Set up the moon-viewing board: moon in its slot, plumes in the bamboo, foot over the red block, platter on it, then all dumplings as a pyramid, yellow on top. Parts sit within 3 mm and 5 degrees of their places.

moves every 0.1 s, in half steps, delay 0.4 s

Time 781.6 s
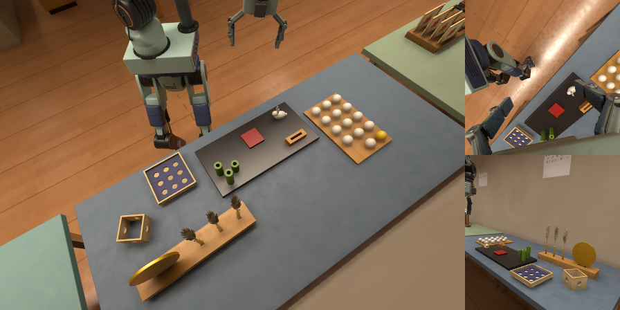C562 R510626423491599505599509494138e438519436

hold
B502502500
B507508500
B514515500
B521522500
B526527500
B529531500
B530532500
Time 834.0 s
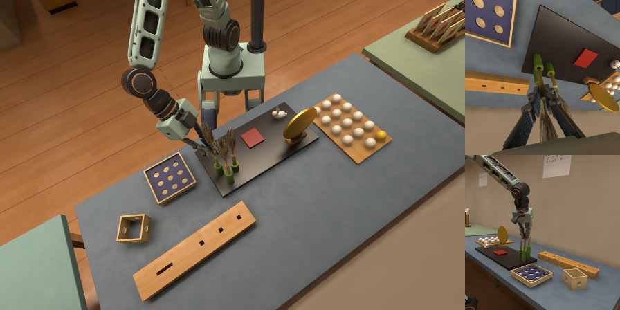C562 R473650334548585478540501592011e465547420

hold
hold
R503496501
R503482501
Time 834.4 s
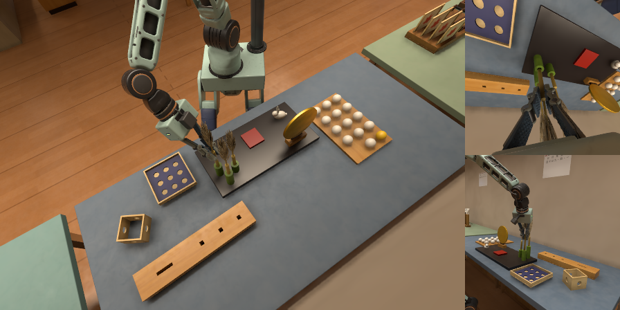C562 R472651334548585478540501592011e465547420

R502470499
R500468500
R499476498
R500484500
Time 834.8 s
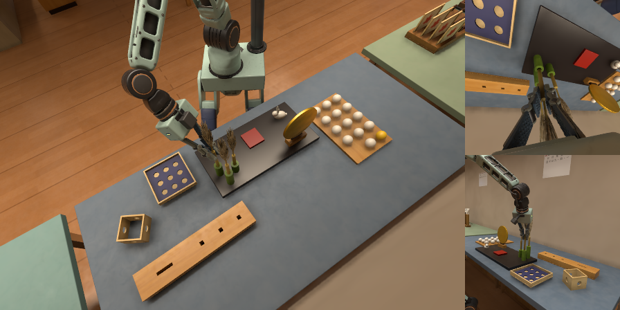C562 R472650334548585478540501592011e465547420

R500492500
R500496500
hold
hold
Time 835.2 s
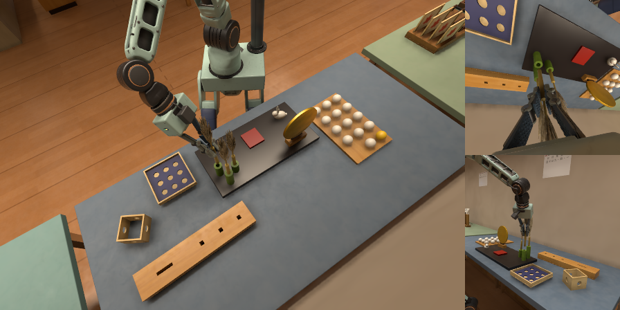C562 R473644334548585478540501592011e467546422

hold
hold
hold
hold
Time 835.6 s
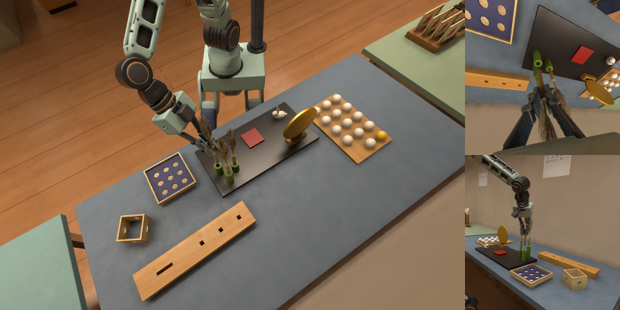C562 R473643334548585478540501592011e467545423

hold
hold
hold
hold
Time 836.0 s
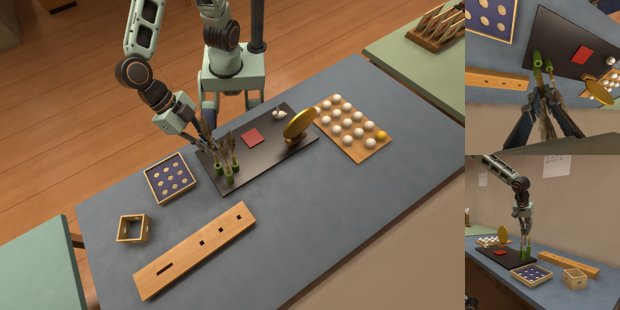C562 R473643334548585478540501592011e467545423

R498510501501500502500
R498520501502500503500
R498526501
R498528501501500502500
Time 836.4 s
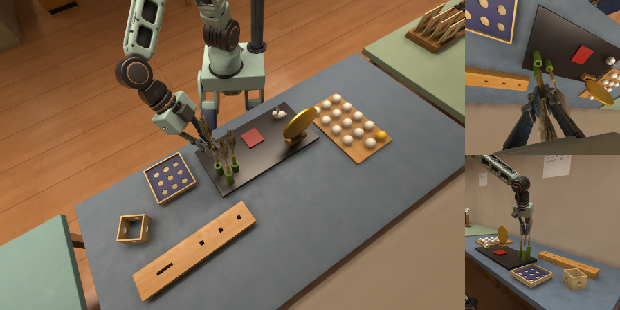C562 R473643334548585478540501592011e467545423

R498528501
R500524500
R500516500
R500508500
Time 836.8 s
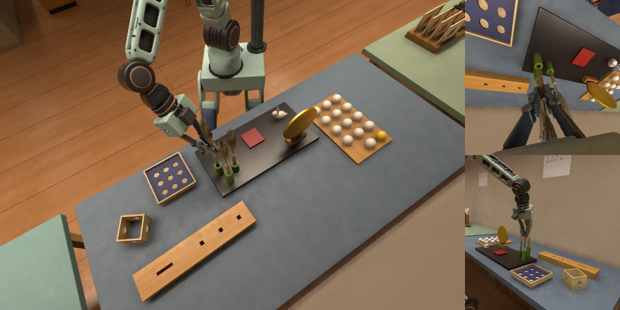C562 R472647334547586479540500592011e466546422

hold
hold
R500512500
R500526500
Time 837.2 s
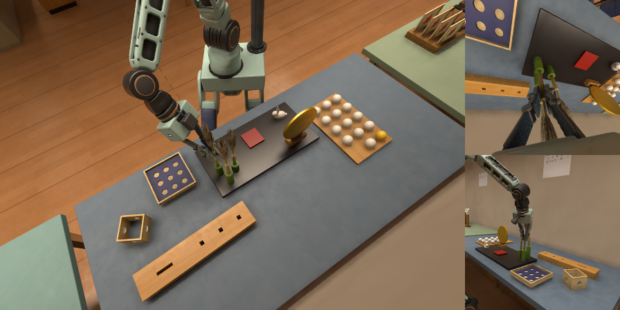C562 R472652334546586479540500592011e465547419

R500532500e500506486
R500530500
R500522500
R498514501
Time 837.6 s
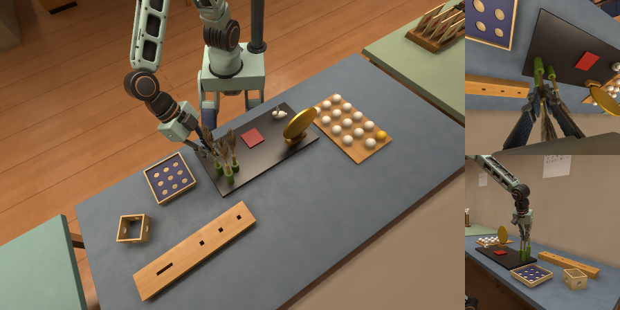C562 R472653334546586479540500592011e465547419

R500508500
R500504500500500500513
hold
hold
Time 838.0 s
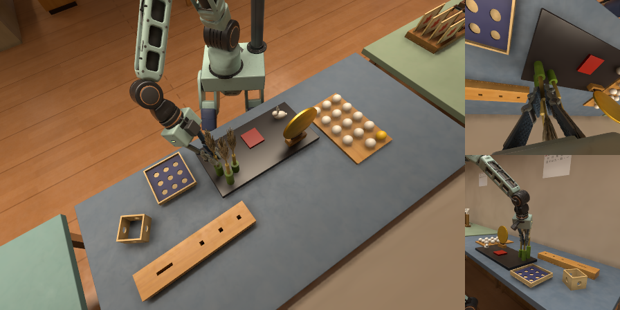C562 R472659334546586479540500592011e464549416

hold
R500498500
R493484504
R483470506
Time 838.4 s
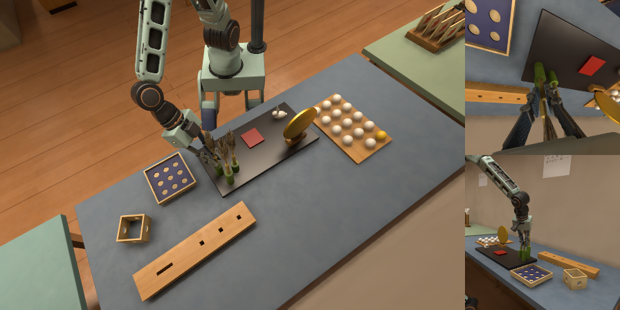C562 R472661334546586479540500592021e464549415

R469462510501502502500
R460462511501506502540
R455476507502514506540
R456492502505524511540
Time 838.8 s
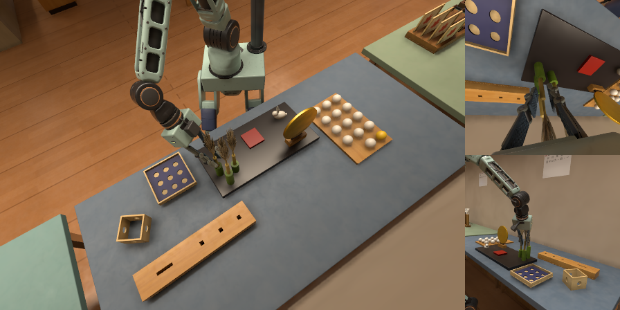C562 R472659334546586480540500592024e464548416

R461500499509530513540
R466502495510532512540
R467502493510532512539
R469502489510532512500
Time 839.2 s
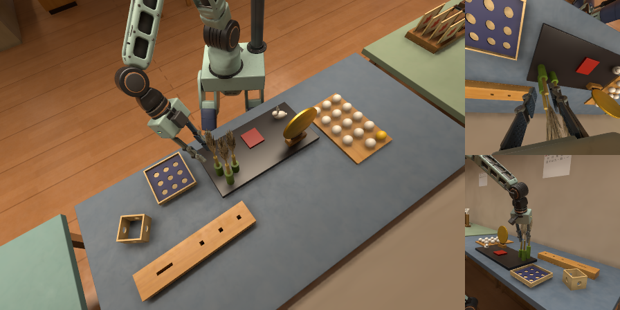C562 R463652336543587477545501589038e465547421

R470502486510532512500
R471504485512534511500
R475506483514532510500
R475506480514532510500
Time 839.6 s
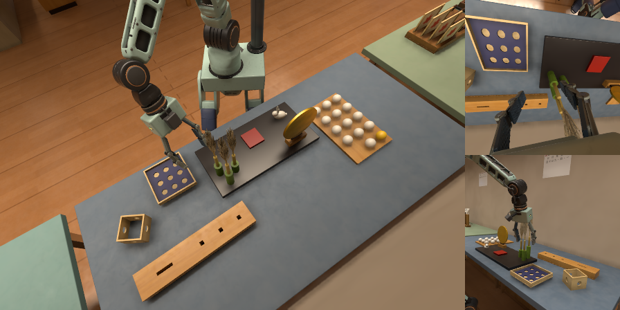C562 R455652335529592475565500576094e468546423

R477506479513532509500
R477506479514534507500
R482508479514534507500
R487510475514532507500
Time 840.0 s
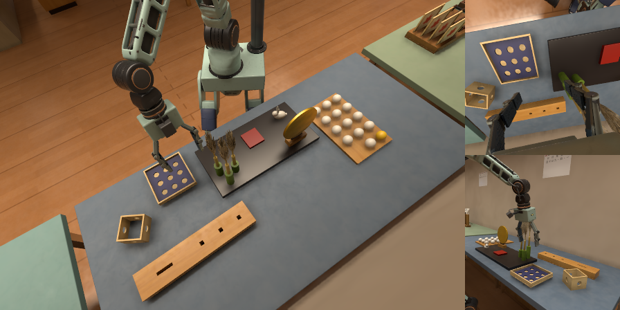C562 R449653332515596478582500558104e469546420

R494510473515532505500
R497512469514532503500
R499514465514530503500
R500514460513526501500
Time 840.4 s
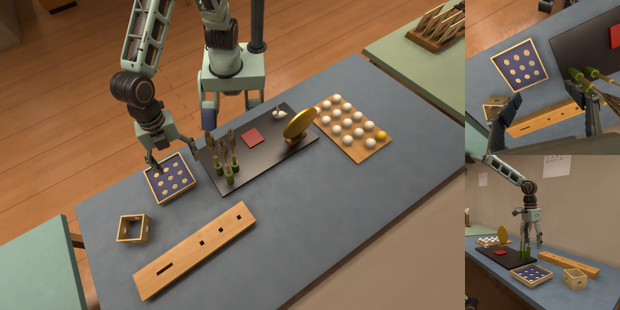C562 R444654327505599486594500535104e470549412

R495516456507516500500
R487516458
R487510473
R491504487498500501500
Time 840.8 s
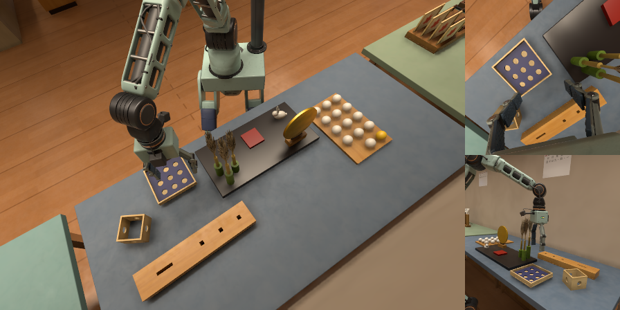C562 R443657321500600497599500512104e471556400

hold
hold
hold
B502497500
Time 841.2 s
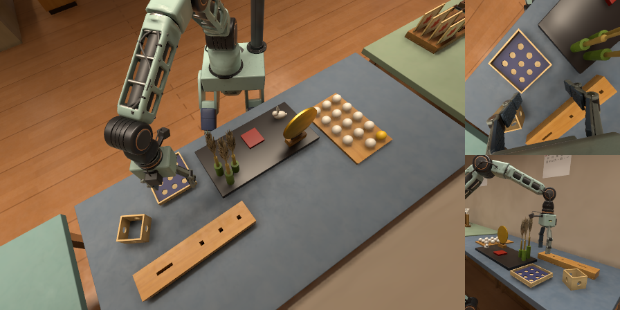C562 R442660312500600501600500505104e470563391

B507491500
B512483500
B515478500
B515479500
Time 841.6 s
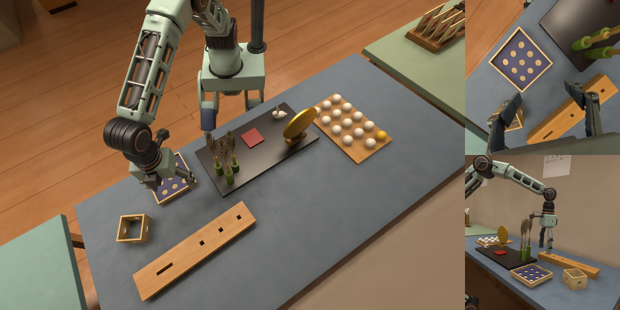C562 R441660312500600500600500505104e470563391

B511485500
R502500499
hold
hold
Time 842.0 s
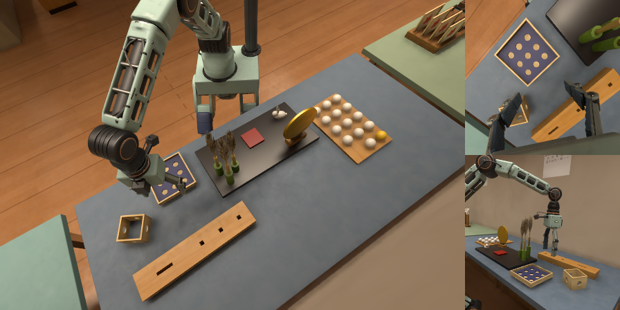C562 R433660307500600500600500505104e463563386

hold
hold
R499500498
R486502490
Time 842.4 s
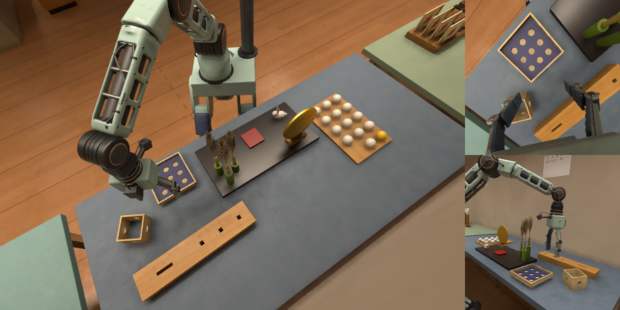C562 R431660305500600500600500505104e459563384

R470502479
R446500461
R428498444
R421502439
R422508441
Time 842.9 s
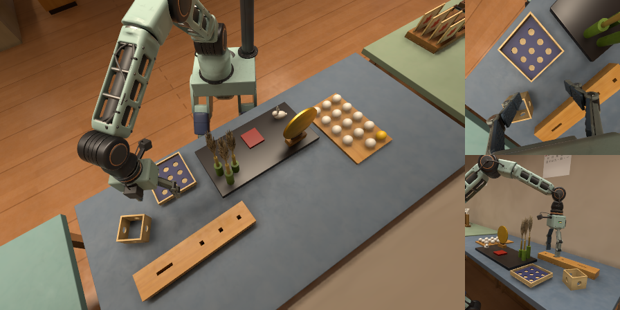C562 R430660304500600500600500505104e459564383

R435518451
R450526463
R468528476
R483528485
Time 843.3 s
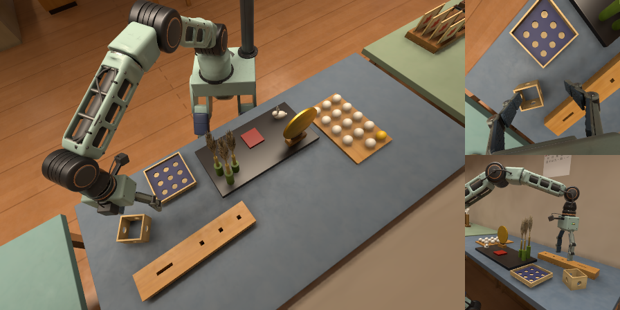C562 R416660293500600500600500505104e450577373

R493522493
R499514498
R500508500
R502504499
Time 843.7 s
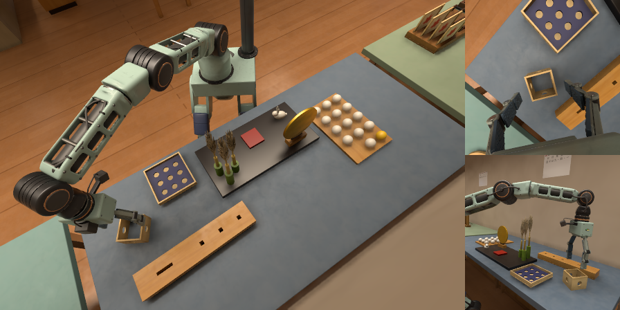C562 R404665285500600500600500505104e441596365

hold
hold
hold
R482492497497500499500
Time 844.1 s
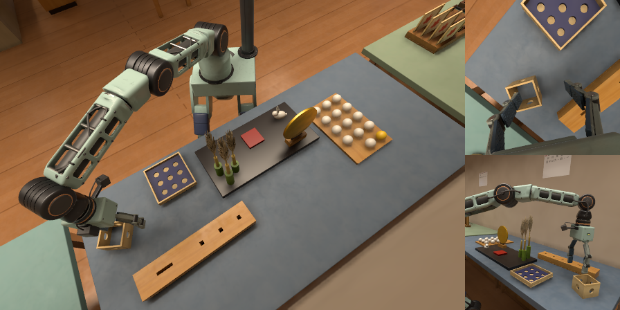C562 R404668284500600500600500505104e440598364

R463482495492498498500
R445478495485498498500
R438482492480498499500
R447498491486498500500
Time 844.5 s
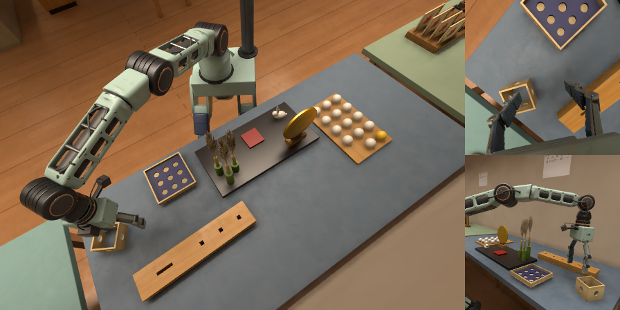C562 R404668284500600500600500505104e440598364

R466516488493498500500
R485522491
R493516497498500501500
R499508498
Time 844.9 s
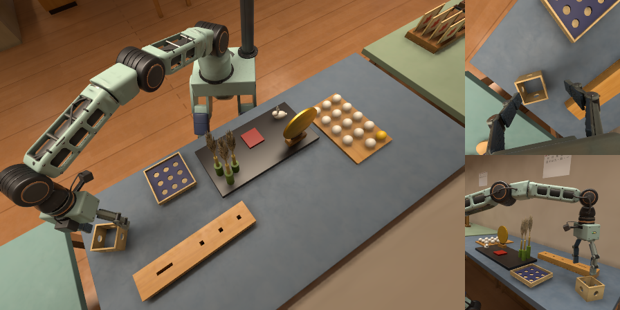C562 R391664283501599488600500506104e434597367

hold
hold
R500500500
hold
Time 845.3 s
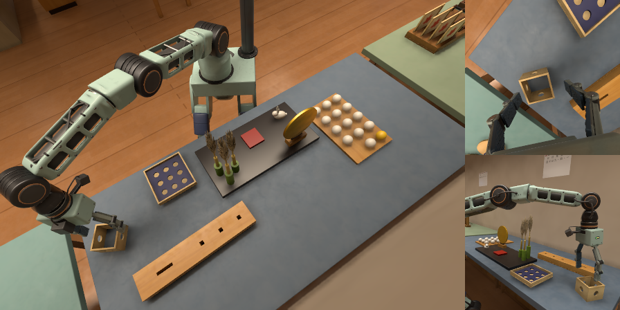C562 R388668281501599486600500507104e431601367

hold
R488508496497500499500
R476520492494500499500
R477538491496500500500
R491546489
R499542491
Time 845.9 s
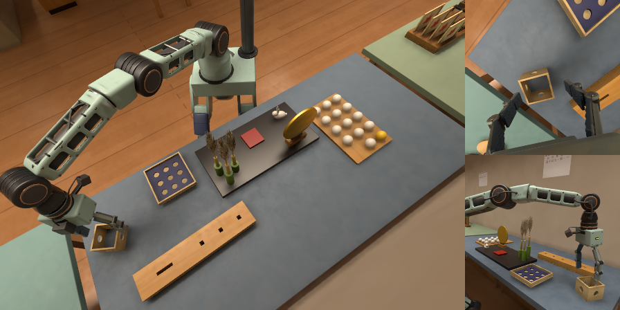C562 R389668281501599486600500507104e431600367

R498530494
R498516497497500499500
R499506498
R500500500500500500500
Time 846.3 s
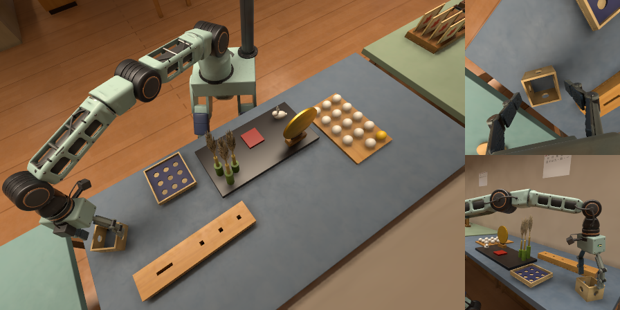C562 R385675279501599484600500507104e428606366

hold
hold
R500500500500500500470
hold
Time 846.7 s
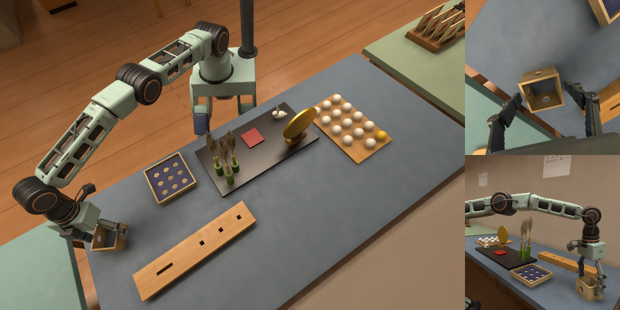C562 R385680278501598483600500507104e428608366

hold
hold
hold
hold
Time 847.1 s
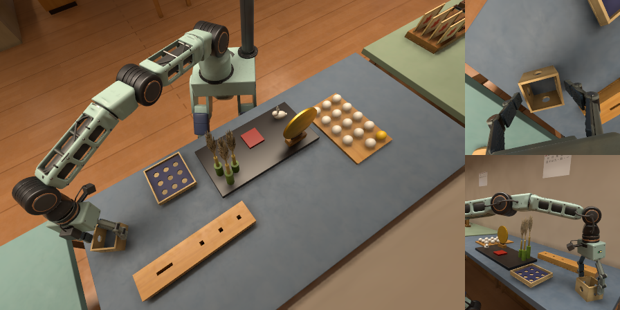C562 R385680278501599483600500507103e428608366

R501498502500500500494
R501484502
R504468502
R515462516
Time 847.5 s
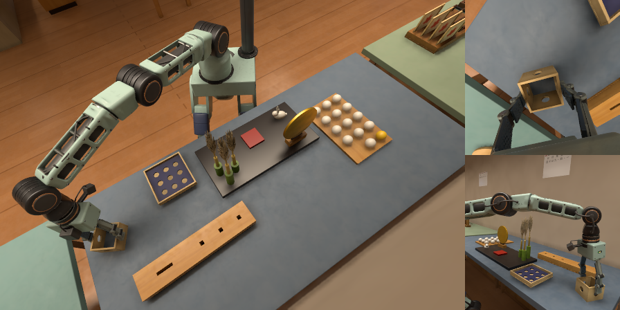C562 R385680278501599483600500507079e428608366

R530464533500498500500
R545464547
R559470562500496500500
R570478572502494499500
